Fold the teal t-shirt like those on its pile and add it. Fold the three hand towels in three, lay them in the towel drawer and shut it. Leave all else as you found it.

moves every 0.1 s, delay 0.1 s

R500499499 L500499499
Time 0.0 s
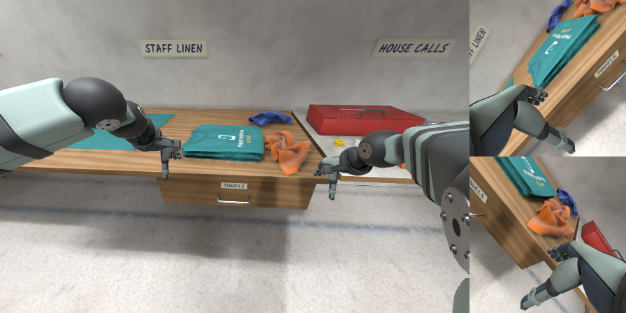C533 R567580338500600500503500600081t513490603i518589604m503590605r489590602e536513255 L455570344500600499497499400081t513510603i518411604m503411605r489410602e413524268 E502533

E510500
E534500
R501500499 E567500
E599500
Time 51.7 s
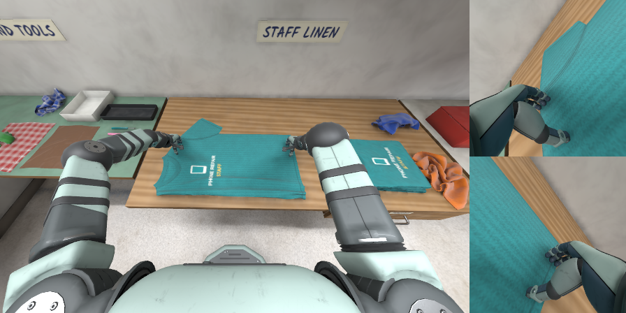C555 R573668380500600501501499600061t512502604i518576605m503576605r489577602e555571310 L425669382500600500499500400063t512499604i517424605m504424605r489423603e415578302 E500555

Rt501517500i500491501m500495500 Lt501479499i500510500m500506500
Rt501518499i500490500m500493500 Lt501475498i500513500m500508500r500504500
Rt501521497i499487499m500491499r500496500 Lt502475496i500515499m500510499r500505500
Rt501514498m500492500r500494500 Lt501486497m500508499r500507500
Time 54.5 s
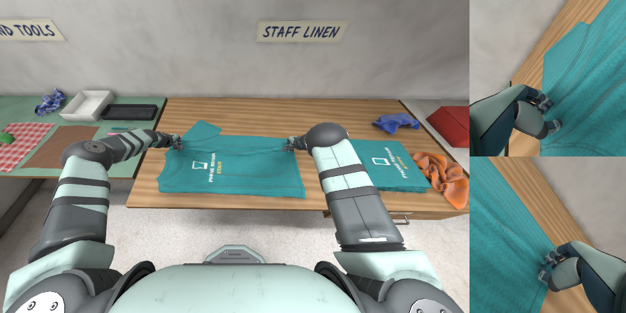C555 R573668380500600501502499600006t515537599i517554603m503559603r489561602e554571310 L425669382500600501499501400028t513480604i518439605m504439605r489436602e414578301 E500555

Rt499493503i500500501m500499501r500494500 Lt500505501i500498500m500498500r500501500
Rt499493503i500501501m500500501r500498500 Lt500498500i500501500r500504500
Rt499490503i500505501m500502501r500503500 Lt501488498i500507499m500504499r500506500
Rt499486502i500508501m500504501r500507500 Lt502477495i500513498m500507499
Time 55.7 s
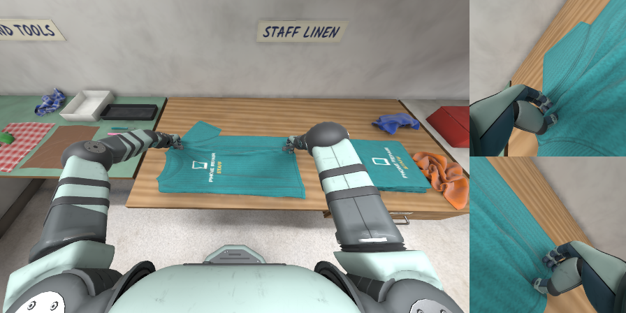C555 R573667380500600501502499600032t512517604i517562606m503562605r489561602e554570310 L425669382500600501499501400009t513468602i518448604m504445603r489447602e415578301 E500555

Rt502523494i500488497m500495499 Lt500512502i500494501m500497501r500494500
Rt502521493i500489497m500495499 Lt499511502i500494501m500497501
Rt501512496m500495499r500498500 Lt499510502i500494502m500497502
Rt500501500i500497500m500497500r500496500 Lt499506501i500496501r500501500
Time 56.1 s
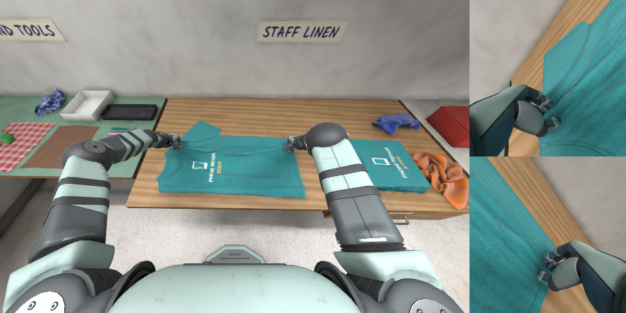C555 R573668380500600500502500600005t514536600i518552603m504556604r489556602e554571310 L425669382500600501499501400019t513475603i518444604m504443604r489442602e414578301 E500555

Rt500499501i500498500 Lt500502501i500499501m500500501r500503500
Ri500498501m500499501r500497500 Lt501494499i500503499m500501499r500506500
Rt499497502i500499501r500498500 Lt501488497i500507498m500503499
Rt499496502i500500501r500498500 Lt502483495i500509497m500504498
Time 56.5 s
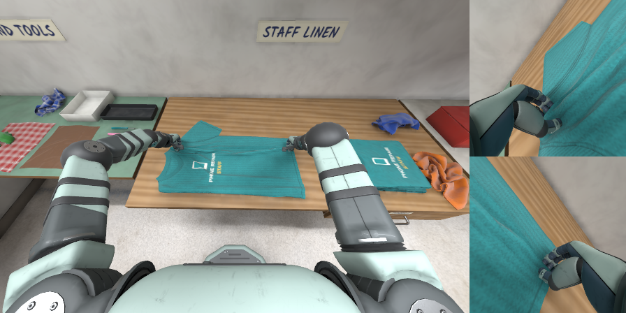C555 R573668380500600501502499600004t514536601i518551604m504554604r489552602e554571310 L425669382500600501499501400020t513476604i518443605m504442605r489445602e414578301 E500555

Rt500501500i500497499m500499500r500498500 Lt502479492i500512497m500506498
Rt500502500i500498499m500499500r500498500 Lt502481492i499511497m500506499
Rt500506499i500496499m500498500 Li499511497m500505499r500501500
Rt501513495i499492498m500496499 Lt502484492i499512496m500505499r500502500
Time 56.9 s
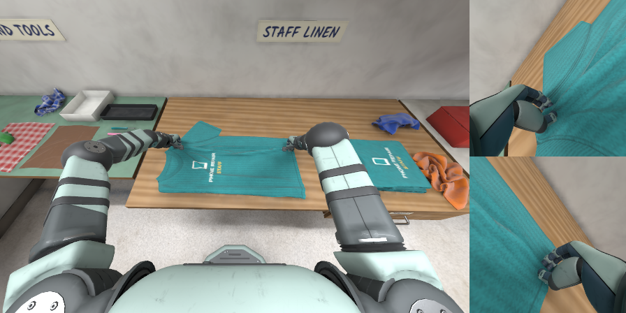C555 R573668380500600501502499600004t514534602i518550604m504553604r489550602e554571309 L425669382500600501499501400003t514463601i518449604m504447603r489447602e414578301 E500555

Rt502518491i499488496m500494498r500499500 Lt502483492i500513496m500506499r500503500
Rt502518490i499487495m500493498r500498500 Lr500503500
Rt502519490i500486495 Lt502483491i500514495m500506498r500503500
Rr500498500 Lt502482491i499515495m500507498r500503500
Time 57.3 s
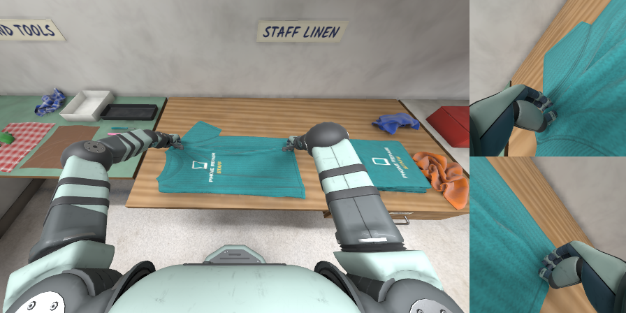C555 R573668380500600501502499600000t513537601i517550604m503550604r489548602e554571310 L425669382500600501499501400001t514463601i518449604m503449604r489450602e414578301 E500555

Rm500494497
Rt502520490i498485494m500493498r500498500
Lt502480490i500516494
Lr500501500
Rt503521489i500484494m501493497r500499500 Lm501507497
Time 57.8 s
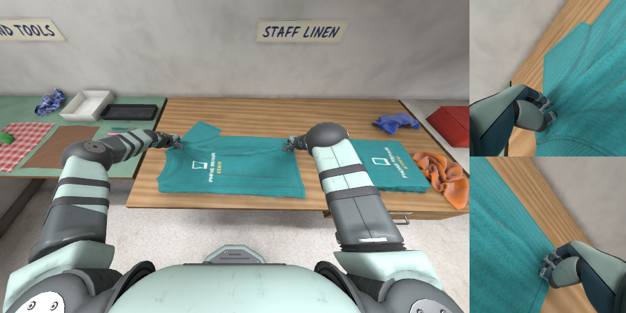C555 R573668380500600501502499600000t513537602i516550605m503549604r489546602e554571310 L425669382500600501499501400001t514463602i518449605m503450604r489452602e414578301 E500555

Rr500499500 Lr500502500
hold
Ri500484493r500499500
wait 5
R500502498
R500499496 L501500496
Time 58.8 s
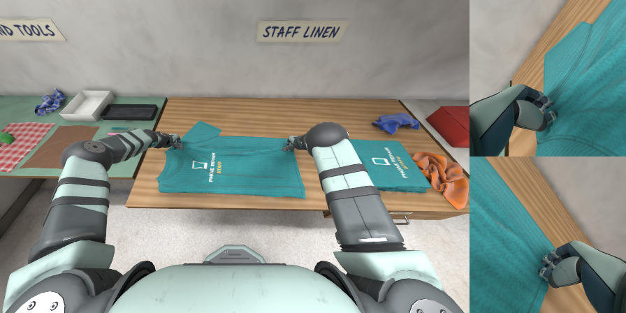C555 R573668380500600501502499600000t514537602i518549605m503549605r489545602e554571310 L425669382500600501499501400001t515463602i519449605m504450604r489454602e414578301 E500555

R501495495 L501496495
R501492495 L500492495
R501489495 L499488495t502479489
R501489494 L499487495
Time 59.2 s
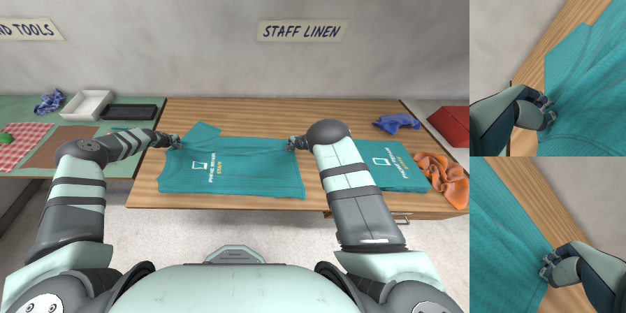C555 R573666378500600500502500600000t514537602i519549605m503549605r489545602e554568309 L425667380500600500499500400001t515463602i519449605m504450604r489454602e413575300 E500555

R501489494e496493499 L500488494i498517493
R500486490e493489499 L500485490m500508497
R500482485e492483498 L500482485
R500480482 L501480482t502479489
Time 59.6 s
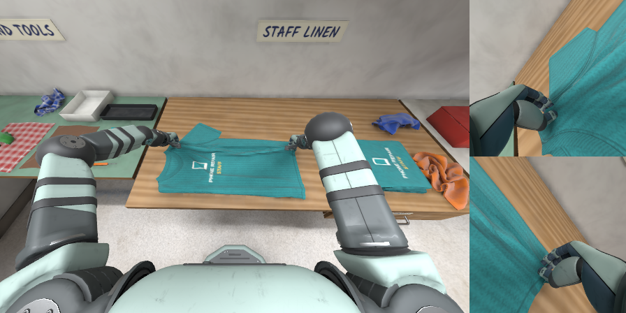C555 R573660375500600500502500600000t514537602i519549605m503549605r489545602e551563308 L425662377500600500499500400001t514463602i518449605m504450605r489454602e410570298 E500555

R501480481 L500479481
R501480482 L500479482
R501480483 L501480483
R500481483 L501480483
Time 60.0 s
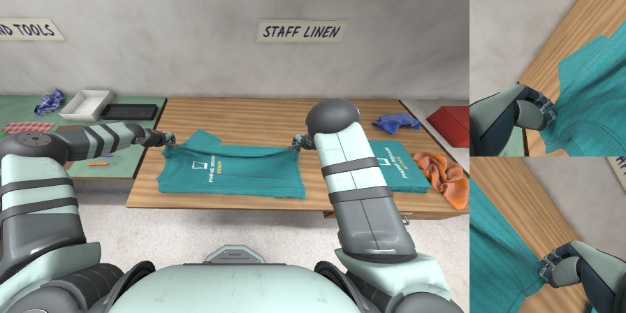C555 R573651367500600500502500600000t514537602i519549605m503549605r489545602e547551306 L425652369500600500499500400001t514463602i517448605m503450605r489454602e402561292 E500555

R500481482 L501480482
R501480482 L500480482
R501480483 L501480483
R501480483 L501480483e490492487
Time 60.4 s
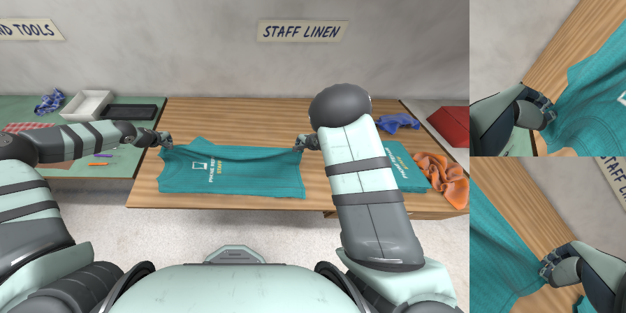C555 R574642360500600500502500600000t514537602i519549605m503549605r489545602e545542303 L425644362500600500499500400001t514463602i517448605m503450605r489454602e397554286 E500555

R501481483 L501480482
R500482482e504480490 L501482482
R500483481e506480490 L500483482
R501484481 L501484482
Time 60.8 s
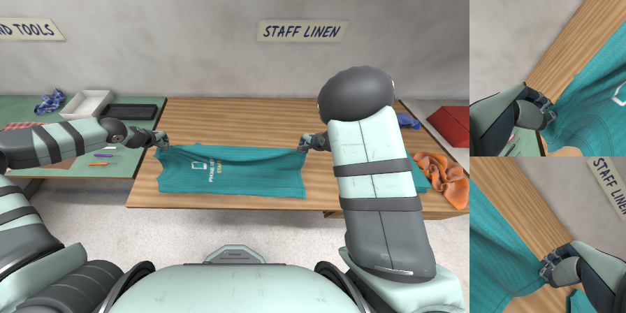C555 R573635352500600500502500600000t514537602i519549605m503549605r489545602e545533298 L425636355500600500499500400001t514463602i517448605m503450605r489454602e392551279 E500555

R501485482 L501484482
R500485482 L500484481
R500484482e503483488 L500484481
R500484482e508480486 L501484482
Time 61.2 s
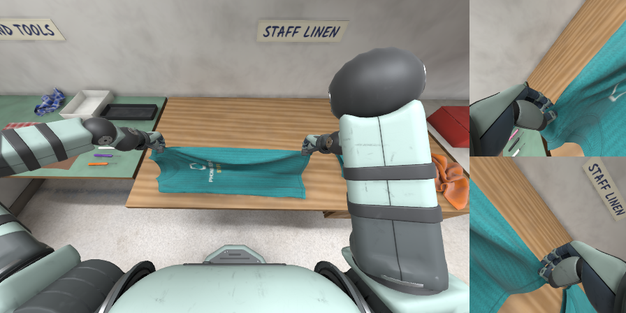C555 R573628345500600500502500600000t514537602i519549605m503549605r489545602e545526293 L425629348500600500499500400001t514463602i517448605m503450605r489454602e388548272 E500555

R501484481 L501484482
R501485481 L501484481
R501484482 L500484481
R501484482 L500484482
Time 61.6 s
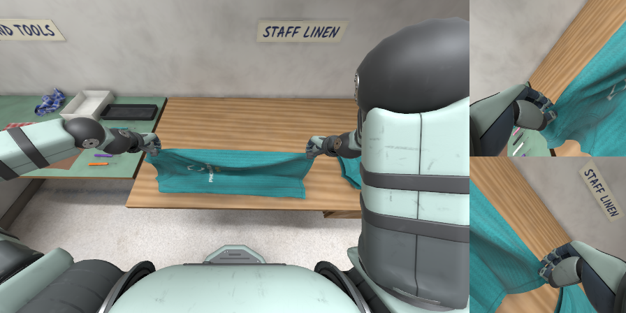C555 R573623339500600500502500600000t514537602i519549605m503549605r489545602e545520288 L425624341500600500499500400001t514463602i517448605m503450605r489454602e386548267 E500555

R500484482 L500484482
R500487481 L501486480
R501488480 L501487479
R501489479500499501500 L501488480
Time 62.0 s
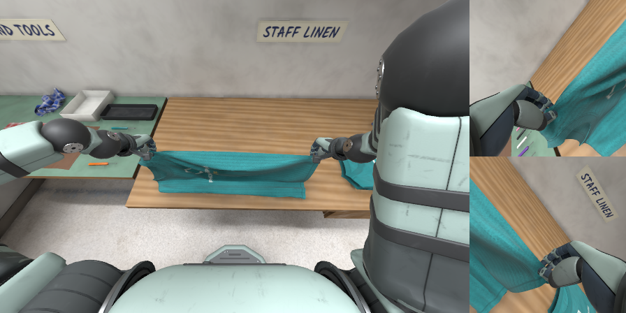C555 R573616330500600500502500600000t514537602i519549605m503549605r489545602e544513280 L425617333500600500499500400001t514463602i517448605m503450605r489454602e382548259 E500555

R501489479 L501488480
R501489480 L501489480e494508488
R500490481 L501489481
R500494488 L500493487
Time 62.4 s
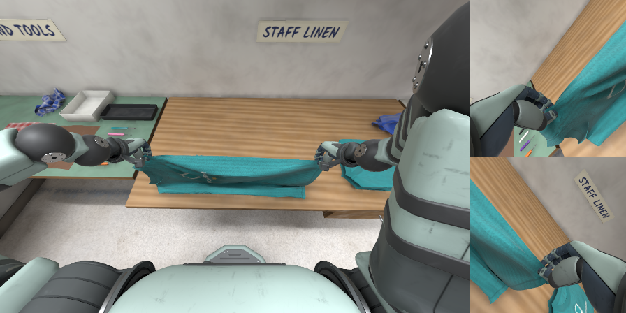C555 R573612323500600501502499600000t514537602i519549605m503549605r489545602e545510275 L425613326500600500499500400001t514463602i517448605m503450605r489454602e380550254 E500555

hold
hold
R502500500
hold
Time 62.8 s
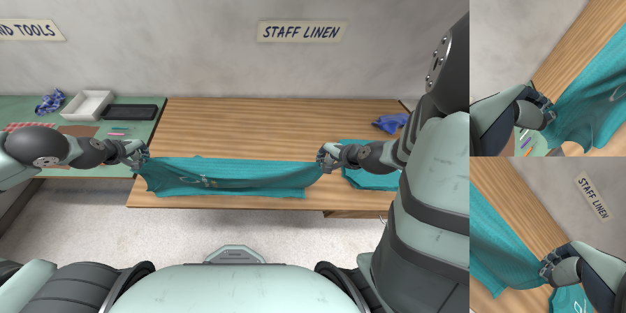C555 R573611321500600500502500600000t514537602i519549605m503549605r489545602e545508273 L425612324500600500499500400001t514463602i517448605m503450605r489454602e379551252 E500555

hold
R501498497 L501498497
R502498497 L502498497
L502498498
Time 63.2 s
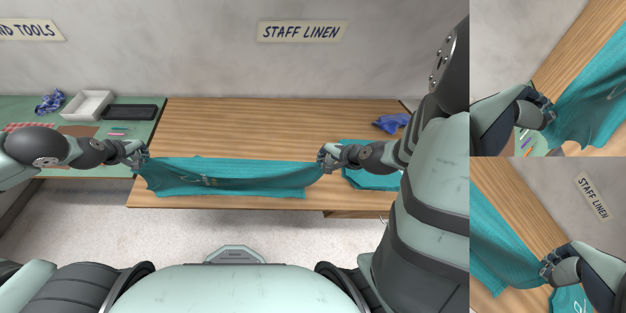C555 R573610321500600500502500600000t514537602i519549605m503549605r489545602e545508272 L425612323500600500499500400001t514463602i517448605m503450605r489454602e379551252 E500555

hold
hold
hold
hold
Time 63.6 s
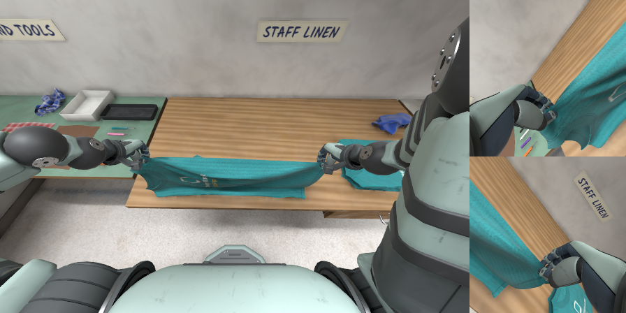C555 R573610321500600500502500600000t514537602i519549605m503549605r489545602e545508272 L425612323500600500499500400001t514463602i517448605m503450605r489454602e379551252 E500555

hold
hold
hold
hold
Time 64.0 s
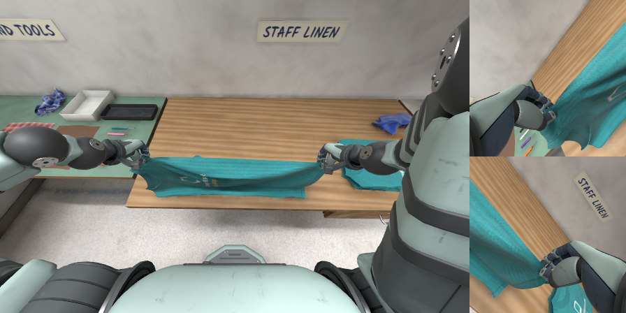C555 R573610321500600500502500600000t514537602i519549605m503549605r489545602e545508272 L425612323500600500499500400001t514463602i517448605m503450605r489454602e379551252 E500555

hold
hold
hold
hold
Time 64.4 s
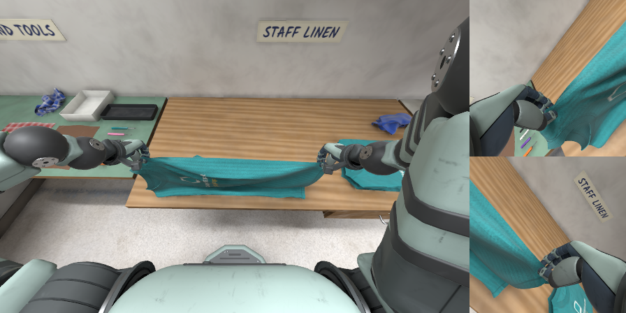C555 R573610321500600500502500600000t514537602i519549605m503549605r489545602e545508272 L425612323500600500499500400001t514463602i517448605m503450605r489454602e379551252 E500555

hold
hold
hold
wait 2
R501497501 L501496501
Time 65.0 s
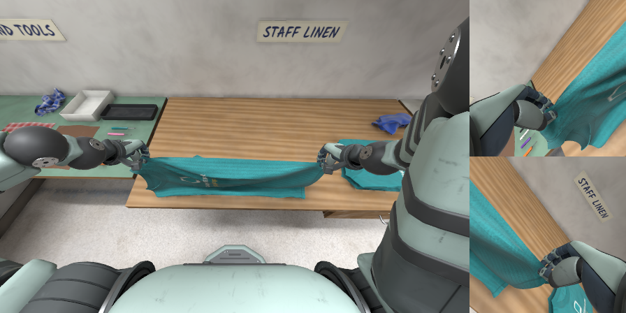C555 R573610321500600500502500600000t514537602i519549605m503549605r489545602e545508272 L425612323500600500499500400001t514463602i517448605m503450605r489454602e379551252 E500555

R501494503 L501493504
R501492505 L501491505
R501493506 L501493505
R501500508 L501499508
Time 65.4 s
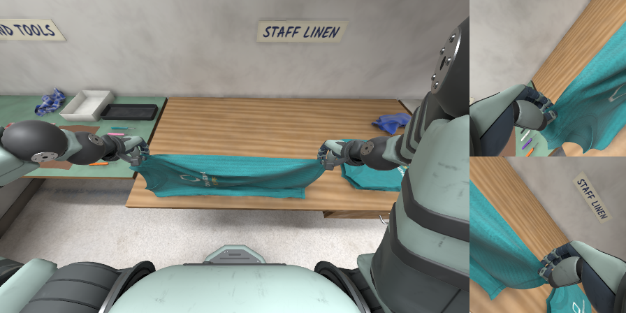C555 R573608323500600500502500600000t514537602i519549605m503549605r489545602e544507271 L425609325500600500499500400001t514463602i517448605m503450605r489454602e380549253 E500555

R501506511 L500505511
R502509512 L501508513
R502509513 L501509513
R501509512 L501509512
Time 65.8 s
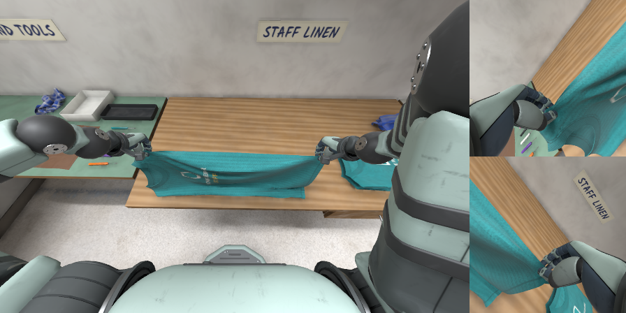C555 R574611328500600500502500600000t514537602i519549605m503549605r489545602e544509275 L425612330500600500499500400001t514463602i517448605m503450605r489454602e381547256 E500555

R501510512 L501509512
R502512512 L501511512
R501514513e499514518 L501513513
R501515514 L501514513
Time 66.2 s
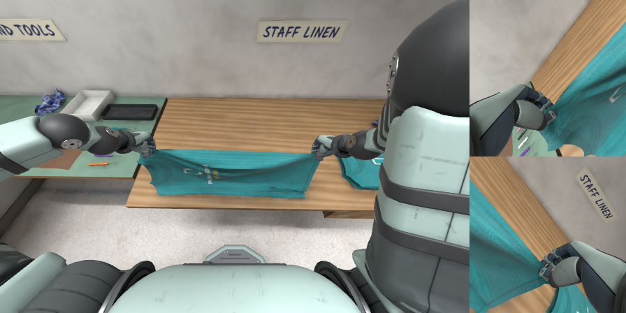C555 R574616334500600500501500600000t514537602i519549605m503549605r489545602e545515283 L425618337500600500499500400001t514463602i517448605m503450605r489454602e384546263 E500555

R501515514 L501515513
R502515513 L501515513
R502515513 L501514512
R501515513 L501514512
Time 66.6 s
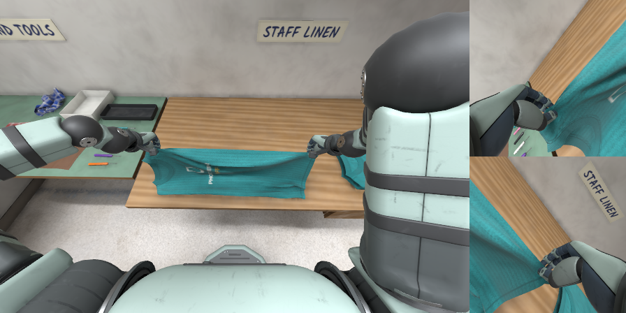C555 R574622340500600500501500600000t514537602i519549605m503549605r489545602e546519287 L426624342500600500499500400001t514463602i517448605m503450605r489454602e386547267 E500555

R501515513 L501514513
R501515513 L501515513
R501515514 L501515513
R501515514 L501514512
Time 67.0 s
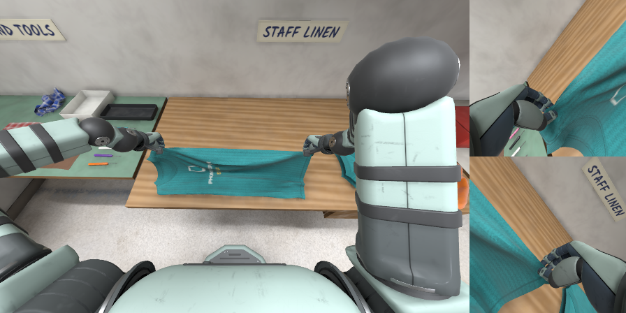C555 R574629346500600500501500600000t514537602i519549605m503549605r489545602e548525293 L426630348500600500499500400001t514463602i517448605m503450605r489454602e388548273 E500555

R502515513 L500514512
R502515513 L500515513
R501515513 L501515513
R501515513 L501514512
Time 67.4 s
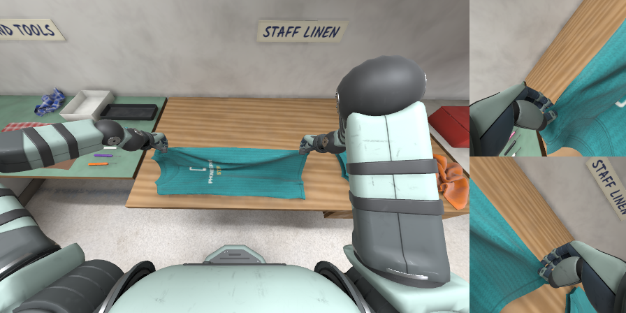C555 R574636352499600500501500600000t514537602i519549605m503549605r489545602e549532297 L426637354500600500499500400001t514463602i517448605m503450605r489454602e392551279 E500555

R501515512 L501514511
R501514512 L501514511
R501514512 L501514511
R501514512 L500514511
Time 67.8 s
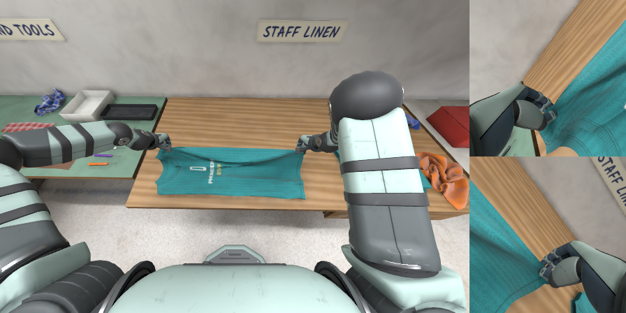C555 R574643359499600500501500600000t514537602i519549605m503549605r489545602e551540302 L426645360500600500499500400001t514463602i517448605m503450605r489454602e396555285 E500555

R500515512 L500514511e508514512
R501515512500501499500 L501514512
R501515512 L500514511
R500514512501500500500 L500514511
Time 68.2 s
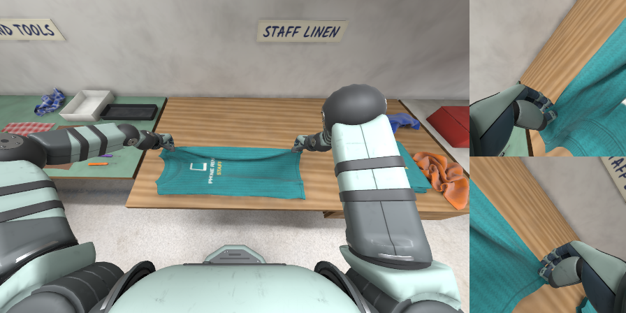C555 R574649364500600500502500600000t514537602i519549605m503549605r489545602e552545304 L426650365500600500499500400001t514463602i517448605m503450605r489454602e399559289 E500555

R500514512 L500514511
R501514512 L501514511
R501514511 L501514511
R501512509 L501511509
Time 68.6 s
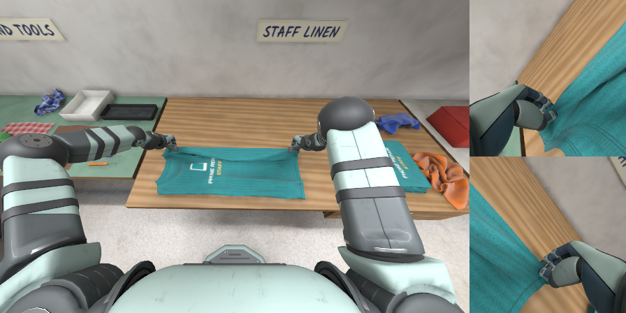C555 R574656370500600501502500600000t514537602i519549605m503549605r489545602e554553307 L425657370500600500499500400001t514463602i517448605m503450605r489454602e403563293 E500555

R500509507 L500508506
R500507505 L500506504
R500507505 L500506504
R501507505 L501507504
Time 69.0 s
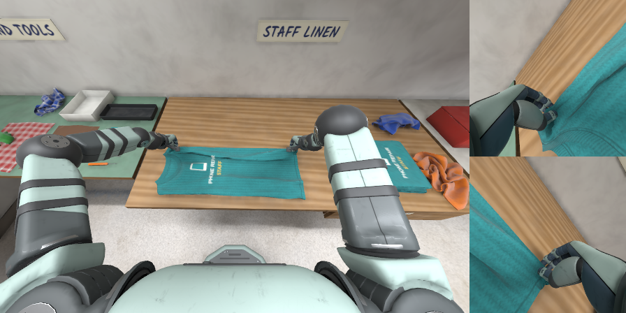C555 R574660373500600501502499600000t514537602i519549605m503549605r489545602e555559308 L425662373500600500499500400001t514463602i517448605m503450605r489454602e407568296 E500555

R501507505 L501507505
R500507506 L500507505
R500507505 L500506504
R501504502 L501504502
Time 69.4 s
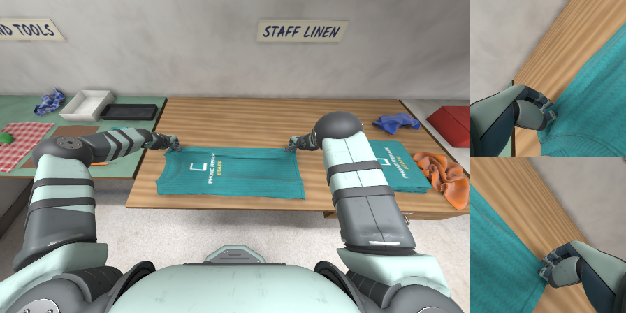C555 R574664376500600500502500600000t514537602i519549605m503549605r489545602e556564308 L425665376500600500499500400001t514463602i517448605m503450605r489454602e409571298 E500555

R501501500
R500499499
hold
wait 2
R500500500 L499499499
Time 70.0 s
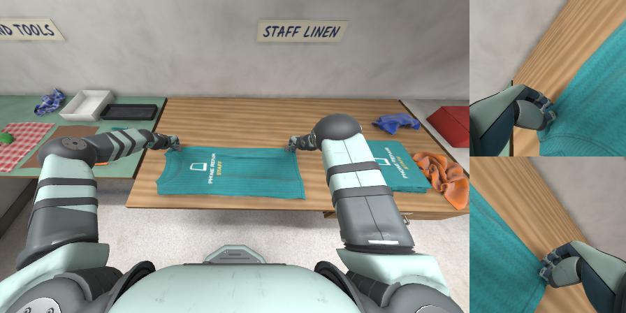C555 R574664376500600501502499600000t514537602i519549605m503549605r489545602e557564309 L426666376500600500499500400001t514463602i517448605m503450605r489454602e410572298 E500555

R499500500 L499499500
hold
hold
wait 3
R500499500 L500499500t502482491i499516494m500507497
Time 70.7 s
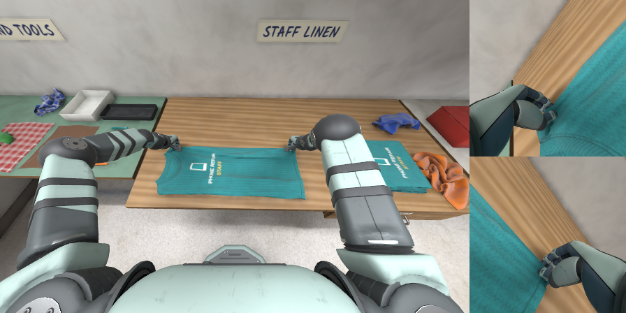C555 R573664377500600501502499600000t514537602i519549605m503549605r489545602e557564309 L425666377500600500499500400001t514463602i517448605m503450605r489454602e410572298 E500555

R500499502t501515493i498488495m500495498r500501500 L500499501t501485493i500514495m500506498
R501499502t500501500i499496499m500499500r500505500 L501499502t500490496i500511497m500504499r500499500
R501499502t499493502i499501500m500501500r500506500 L501499502t499501500i500505499m501501500r500496500
R500499502t499487502i500505500m500505500r500509500 L501499501t499512502i500497500m500496500r501493500
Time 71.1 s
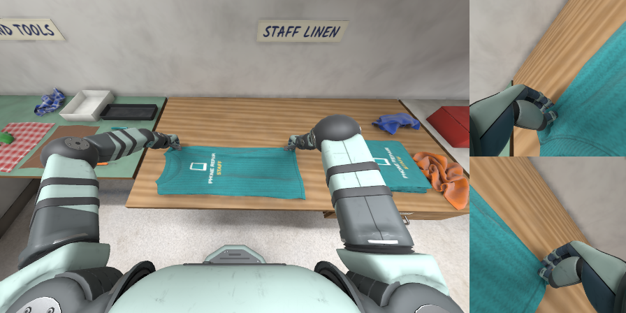C555 R573664378500600501502499600001t513536603i518549605m503549605r489547602e557565309 L425666378500600500499500400002t514464603i518449606m503450605r489454602e410572299 E500555

R500499501t499491502i500502501m500502501r500503500 L500499501t499508502i500501500m501500500r501496500
R500499501t499492501i500504501m500504501r500504500 L500499501t499511501i500497500m500497500r500495500
R500499502t500498500i500501500m500501500r500501500 L500499501t499504501i500499500m500499500r500498500
R500499502t500496500i500505500m500505500r500505500 L500499502t500505500i500495500m500496500r500495500
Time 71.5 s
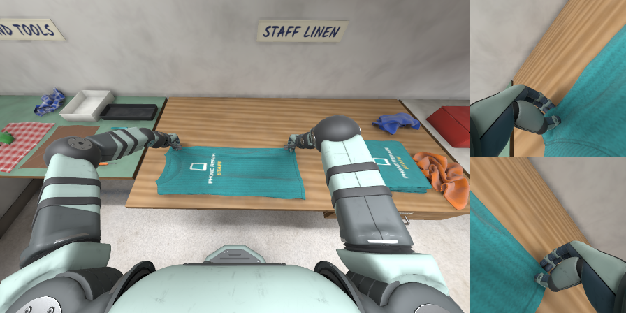C555 R573664379500600501502499600016t512525605i517553606m503553606r489553602e557566309 L425666379500600500499500400014t513474604i518448606m504448605r490447602e411573299 E500555

R500500501t500501500i500500499m500500499r500501500 L500499502t500501500i500499500m500499500r500499500
R500500501t500498500i500503500m500503500r500503500 L501499502t500503500i500496500m500496500r500496500
R500499502t500499500i500501500m500501500r500501500 L501499501t500501500i500499500m500499500r500499500
R500499502t500495500i500505500m500505500r500504500 L501498501t500504500i500496500m500496500r500496500
